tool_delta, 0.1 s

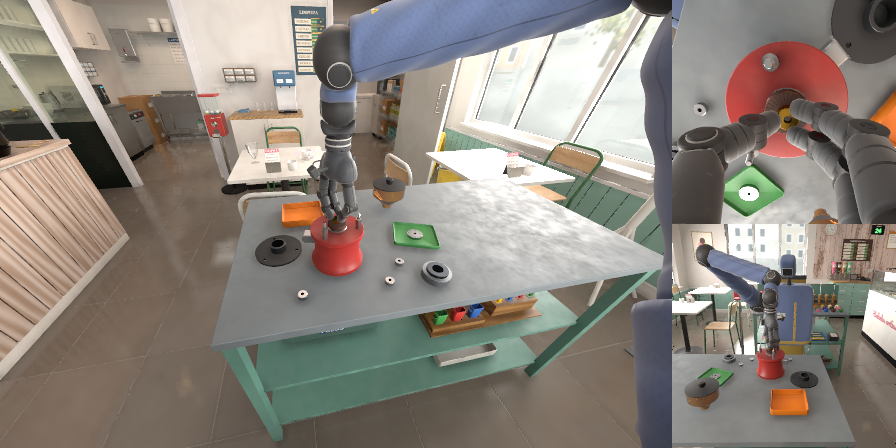R 5 328 525, 0 100 1, -60 0 80, 6, tips 0 -14 176, 15 15 178, -15 14 178. Camera 1336, 0 57 82, 100 0 0

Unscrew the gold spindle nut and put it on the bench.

R499499501501501454494t500504498i500496499m500497499
